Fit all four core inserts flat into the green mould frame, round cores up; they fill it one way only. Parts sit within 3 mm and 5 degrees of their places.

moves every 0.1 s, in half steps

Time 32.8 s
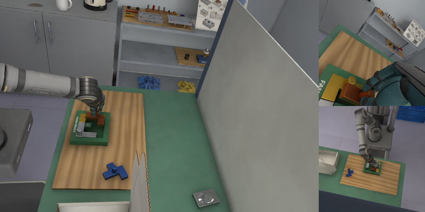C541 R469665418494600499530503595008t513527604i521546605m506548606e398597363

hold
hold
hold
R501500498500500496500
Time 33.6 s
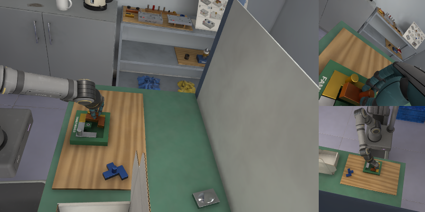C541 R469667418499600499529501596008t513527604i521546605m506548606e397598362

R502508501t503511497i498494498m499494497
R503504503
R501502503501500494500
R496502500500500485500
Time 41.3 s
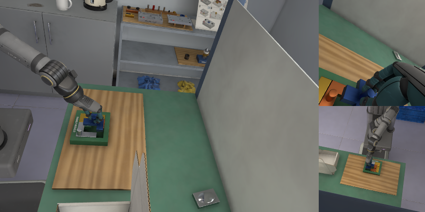C541 R470660406505599515597499475008t513527604i521546606m505548605e368595421

hold
R501506498504504500500
R502514496510506498500
R501522498
R501524498
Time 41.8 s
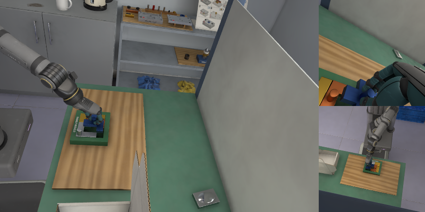C541 R470662406506598518596499473008t513527604i521546606m505548605e368595420

R501524498
R501520498
R503512499
hold
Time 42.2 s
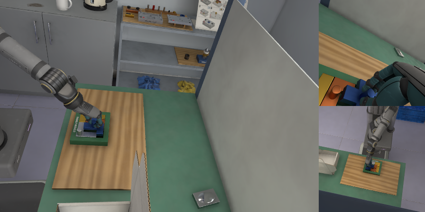C541 R470665406506598519596499473008t513527604i521546606m505548605e369594418

hold
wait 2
R501500498502502501500
R501504498
R501508498
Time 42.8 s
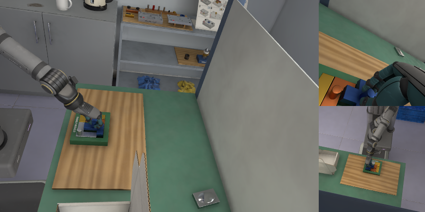C541 R470666406506598519596500472008t513527604i521546606m505548605e370594418

R501510498502500501500
R502508496
R502504494500500500500
R502502496492500499500
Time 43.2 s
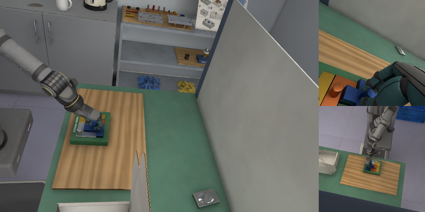C541 R470668406506598520596500472008t513527604i521546606m505548605e371593417

R499502502483500499500
R499504506477500499500
R501506509475500498500
R502508505
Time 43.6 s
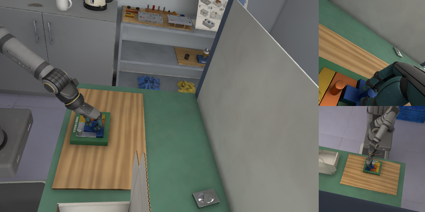C541 R470669406506599510596497472008t513527604i521546606m505548605e370596423

R501510503
R500512500497500501500
R500512500
hold
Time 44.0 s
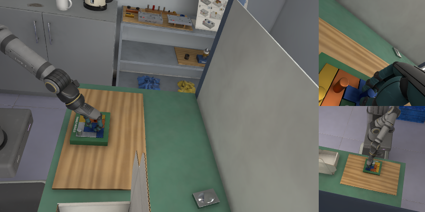C541 R470671406506600504596495472008t513527604i521546606m505548605e370598425

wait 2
Rt502507498i498495498m500496498
Rt500501500i500499500m500499500
R500496500t500499500i500501500m500501500
R500492500t500499500i500502500m500502500
R500484500t500498500m500502500
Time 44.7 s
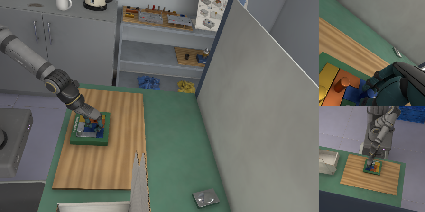C541 R470671407506600504596495472011t512526604i521548606m505550606e370598426

R501474498t500497500i500502500m500502500
R501464498497500503500t500492500i500511500m500508500
R503454499495500507500t500488500i500516499m500513499
R504442500493500510500t500484500i499519499m500517499
